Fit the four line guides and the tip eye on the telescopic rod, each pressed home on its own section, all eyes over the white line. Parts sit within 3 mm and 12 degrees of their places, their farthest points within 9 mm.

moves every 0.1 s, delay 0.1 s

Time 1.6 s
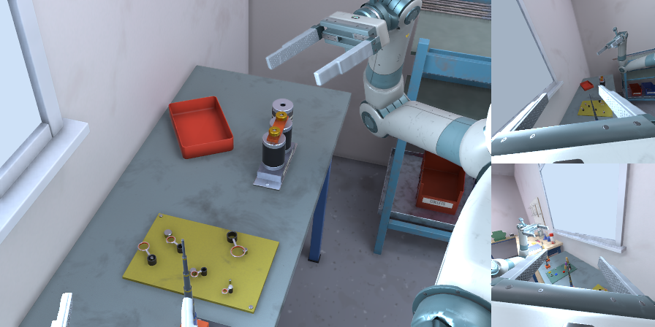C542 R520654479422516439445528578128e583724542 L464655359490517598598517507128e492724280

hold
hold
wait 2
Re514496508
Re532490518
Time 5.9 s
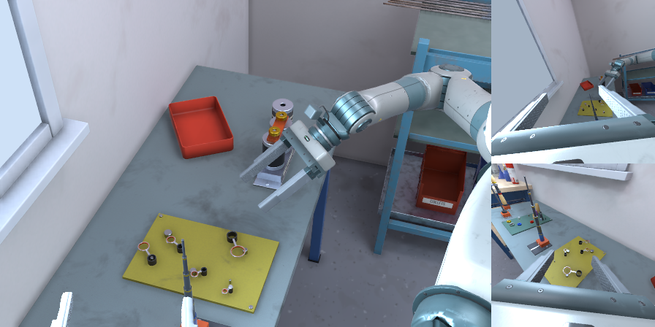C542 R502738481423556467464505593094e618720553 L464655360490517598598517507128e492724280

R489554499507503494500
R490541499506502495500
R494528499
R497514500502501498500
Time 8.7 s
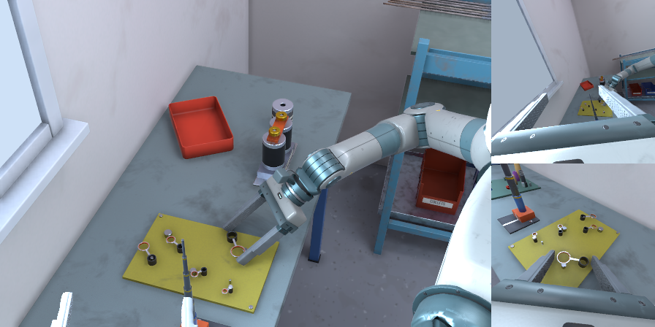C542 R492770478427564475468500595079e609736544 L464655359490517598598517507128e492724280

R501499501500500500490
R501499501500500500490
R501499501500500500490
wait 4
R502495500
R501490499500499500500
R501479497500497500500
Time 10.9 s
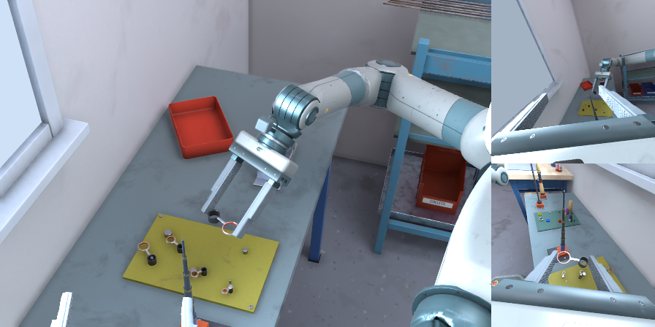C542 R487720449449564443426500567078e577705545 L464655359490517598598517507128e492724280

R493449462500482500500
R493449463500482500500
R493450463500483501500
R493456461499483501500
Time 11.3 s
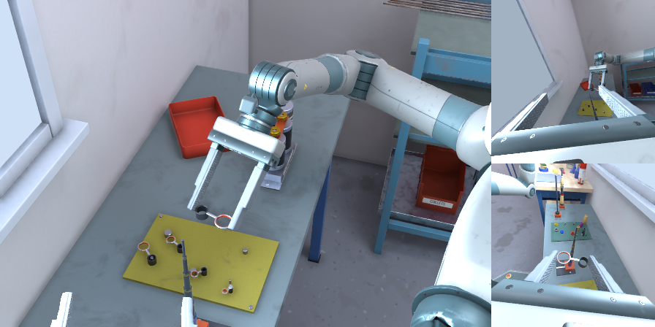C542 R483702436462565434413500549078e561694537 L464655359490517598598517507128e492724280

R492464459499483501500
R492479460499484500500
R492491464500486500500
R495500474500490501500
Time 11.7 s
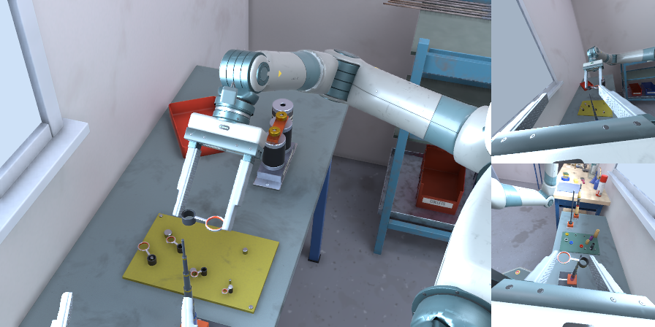C542 R480693422476564427405500531078e548689526 L464655359490517598598517507128e492724280

R497504484500494501500
hold
R501501498
hold
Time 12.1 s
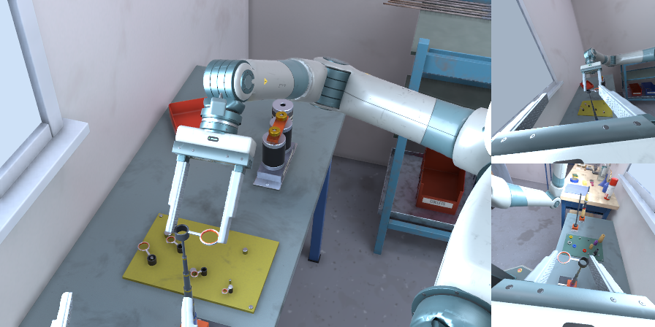C542 R479695418480564426403500526078e545690523 L464655360490517598598517507128e492724280

hold
hold
R501503501
R501509501
R501521501
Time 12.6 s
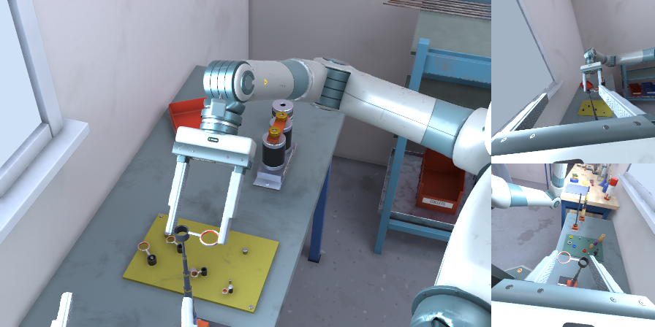C542 R479696418480564426403500526078e545691523 L464655359490517598598517507128e492724280

R501533501
R501545501
R501552501
R502556500500501500500
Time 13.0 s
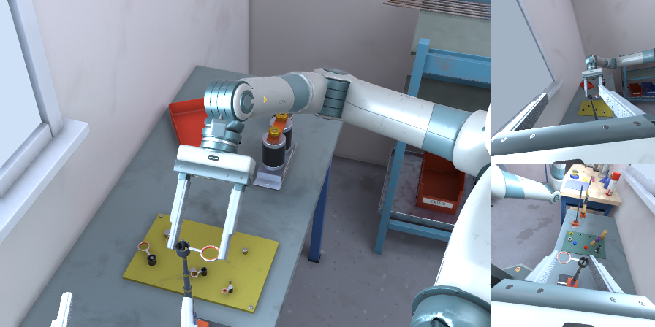C542 R479707418480564426403500526078e546697523 L464655359490517598598517507128e492724280

R502558500
R502556500
R502554501
R501547501
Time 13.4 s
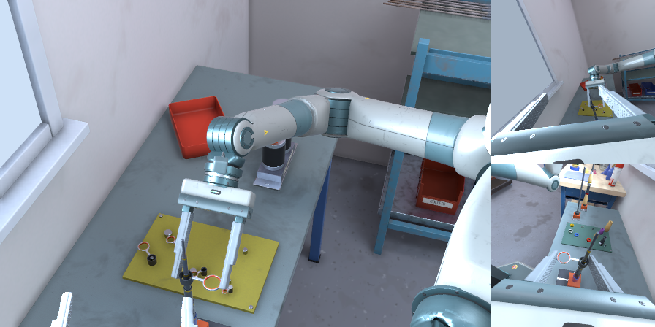C542 R479727418479564426404500527078e550710524 L464655359490517598598517507128e492724280

R501541501
R501535500
R502532500
R502530500
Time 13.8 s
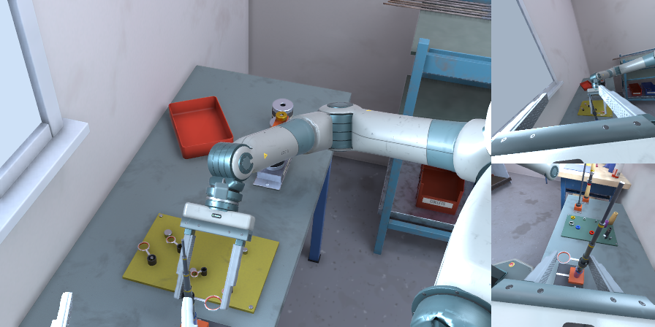C542 R479743418479564426404500527078e554722523 L464655359490517598598517507128e492724280

R501526501e504511498
R501520501e503508498
R501512501
R501505500
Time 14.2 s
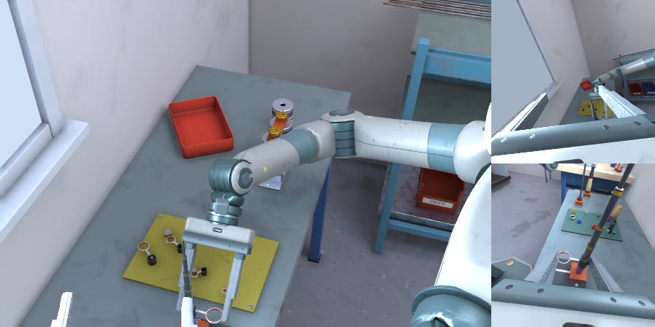C542 R479751418480564426404500527078e556725522 L464655359490517598598517507128e492724280

R501501500501500500513
hold
hold
hold
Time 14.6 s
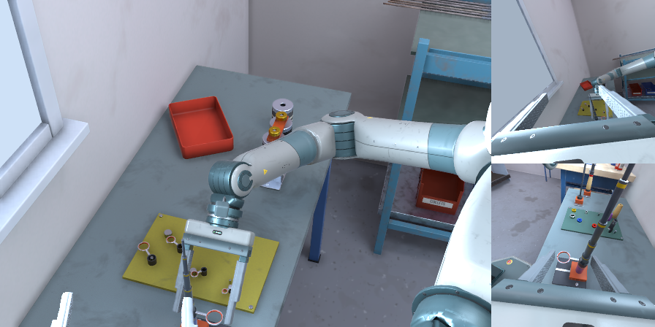C542 R479752418480565426404500527091e556725522 L464655359490517598598517507128e492724280

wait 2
R502488500
R499479501
R489480504
R479490507
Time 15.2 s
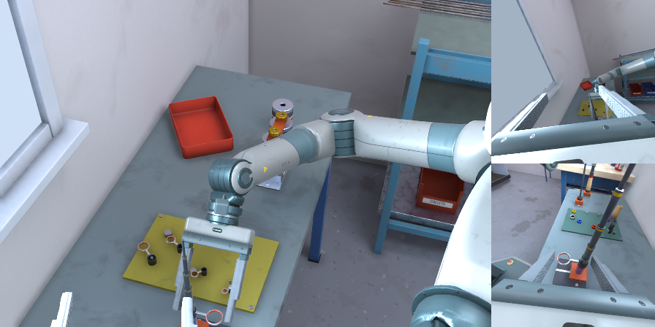C542 R478748418480565426404500527091e554722522 L464655360490517598598517507128e492724280

R480498506
hold
hold
R501498501500500500460
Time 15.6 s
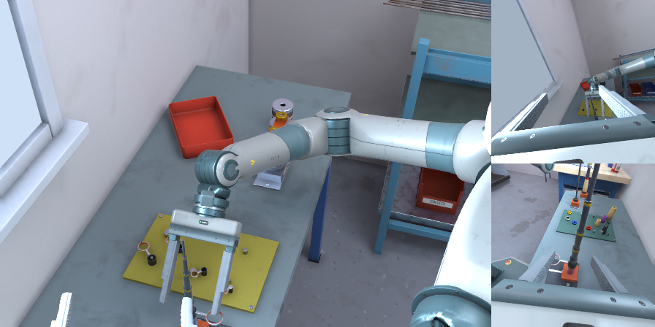C542 R472747420480565426404500526091e552721520 L464655359490517598598517507128e492724280

R502499501500500500460
R501499500500500500460
R501499500500500500465
R501499500
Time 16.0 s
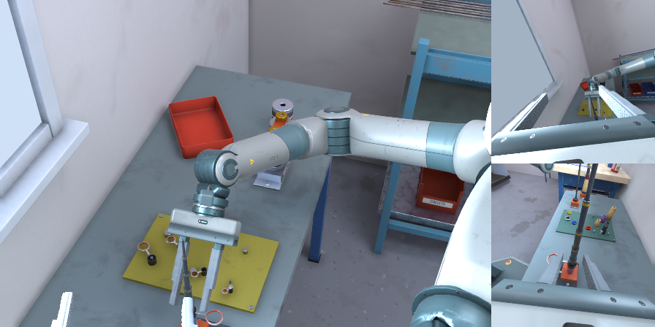C542 R472747420480565426404500526030e552721520 L464655359490517598598517507128e492724280

hold
hold
R501503500
R502508500
R502514501
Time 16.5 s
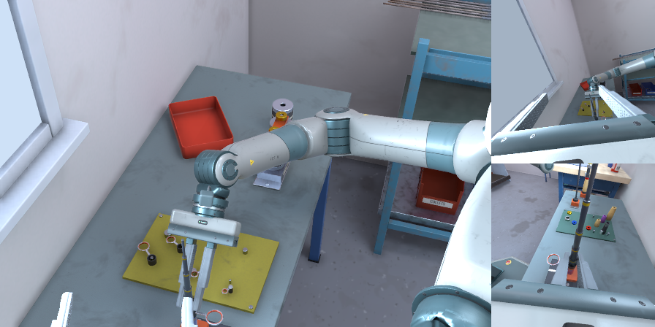C542 R472748420480565426404500526019e552722520 L464655359490517598598517507128e492724280

R502516501
R503520501500500500500
R503523501
R502523501
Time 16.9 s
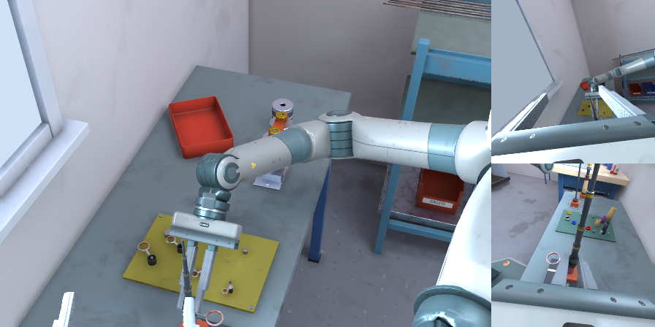C542 R472749420478562425404499527019e554724520 L465655359490517598598517507128e492724281

hold
hold
hold
hold
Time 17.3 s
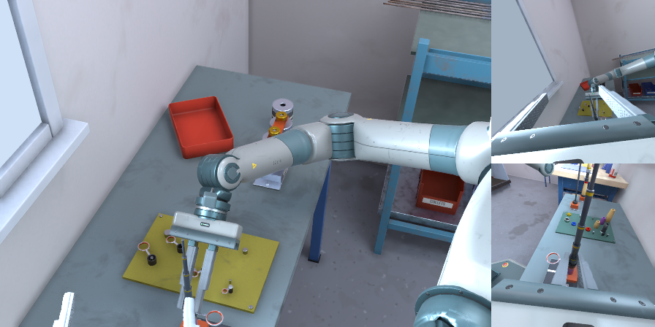C542 R472749420478561424404499526019e554725520 L465655359490517598598517507128e492724281

R502511500
R501499501
R502496504
R503494510503501499500
R503492522502503500500
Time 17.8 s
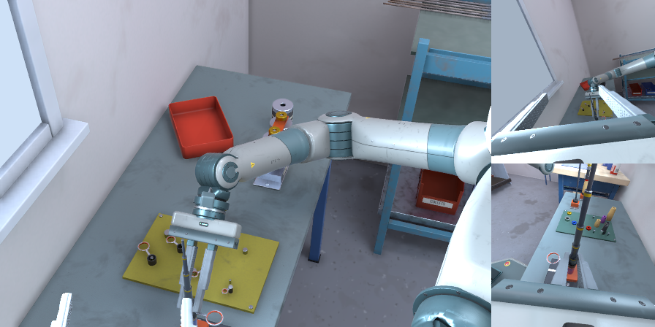C542 R472748421480563425403501526020e553723521 L464656359490517598598517507128e492724280

R502491535501506501540
R495494548500511501540
R486498557499516501540
R480505557498518500540
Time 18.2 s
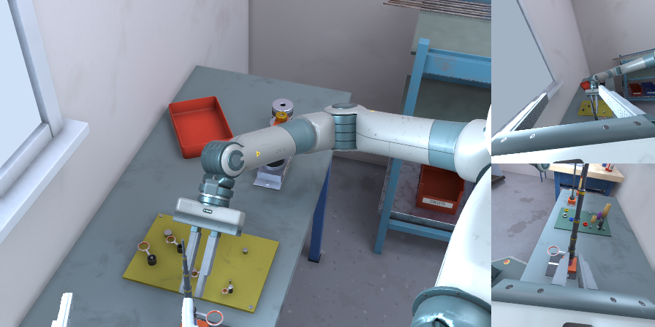C542 R472746433473564428406500535019e561721528 L464655359490517598598517507128e492724280

R475509556499519501540
R471512556499520501540
R470514555499521501530
R469516554499521501500
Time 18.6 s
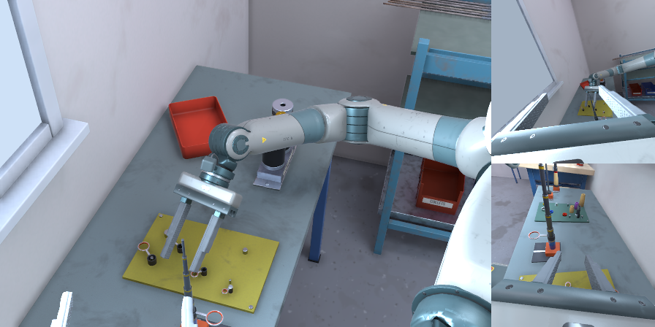C542 R463750452457562435417500555074e568723533 L464655359490517598598517507128e492724280

R469518552499521501500
R470519545499520502500
R474521536499518502500
R480518525500515501500
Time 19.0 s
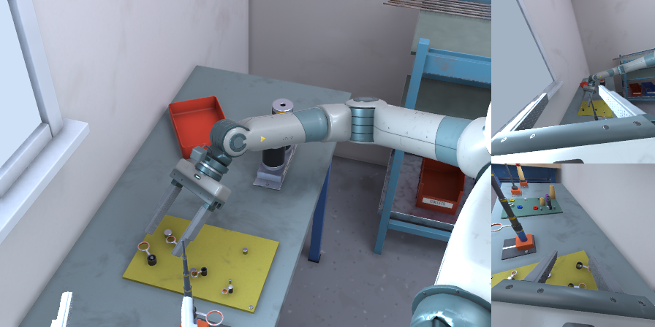C542 R453755468444561445430501572079e571725534 L464655360490517598598517507128e492724280

R487514515500511501500
hold
R499503502
hold
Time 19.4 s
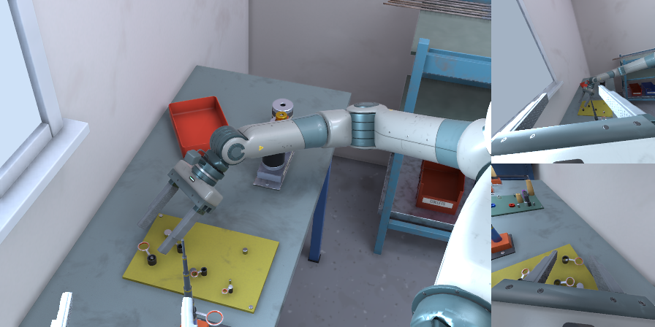C542 R447761475435560453442500581079e571728533 L464655359490517598598517507128e492724280

hold
R500502499
R498506498
R496511496
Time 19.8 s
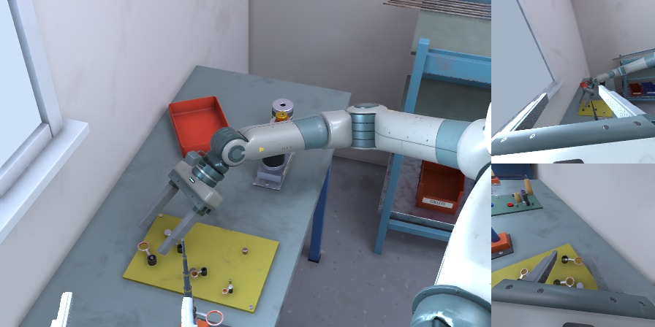C542 R447762474435560454442500581079e571728533 L464655359490517598598517507128e492724280

R494515495
R493516494
R493516495
R495512496
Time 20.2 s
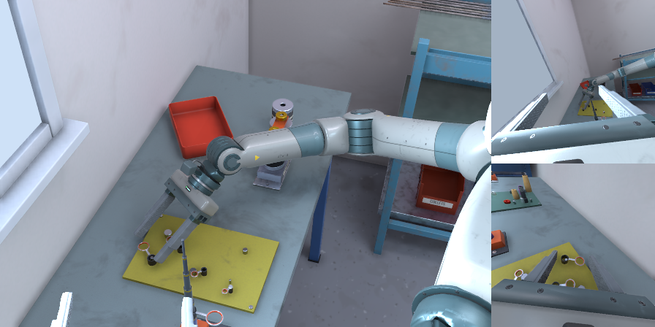C542 R445767473435560453442500581079e570730531 L464655359490517598598517507128e492724280

R497508497
hold
R500501500
hold
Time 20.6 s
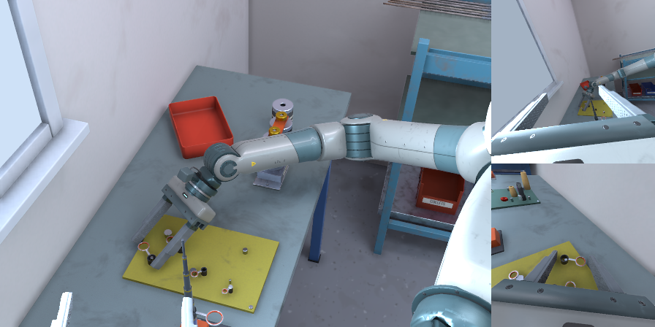C542 R443770472435560453442500581079e568732528 L464655359490517598598517507128e492724280

R501499501500500500460
R502499500500500500460
R502499500500500500460
R501499500500500500490
